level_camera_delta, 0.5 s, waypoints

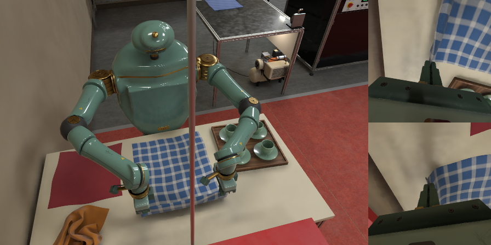R -167 889 470, 1 100 -1, -23 1 97, 3. L 126 889 539, 0 100 0, -25 0 97, 3. Base. Camera 1774, -2 69 72, 100 2 0

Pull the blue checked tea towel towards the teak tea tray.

R489455543501500500497 L488454542501500500503 B500500500
